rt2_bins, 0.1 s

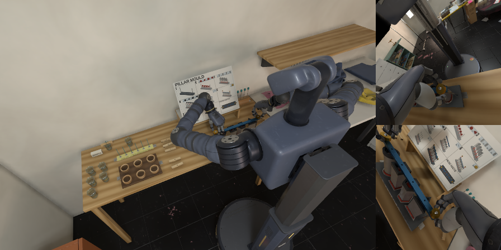R 452 -219 151, 0 -1 -100, 90 44 -1, 16, tips 8 32 123, 24 67 125, 6 60 124, -10 40 60, -21 39 54. L 450 89 154, 0 0 -100, 93 37 0, 31, tips 16 -24 124, 24 -70 125, 7 -70 125, -10 -40 66, -22 -39 59. Base. Camera -286 487 1097, 66 -20 -72, -37 -93 -8

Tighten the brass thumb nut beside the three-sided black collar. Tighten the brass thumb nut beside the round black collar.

0 128 128 128 127 127 109 254 128 127 128 128 128 128 128 128 128 128 128 127 128 128 128 128 128 128 128 128 128 174 128 128 128 128 128 128 128 128 128 128 128 128 128 128 128 128 128 128
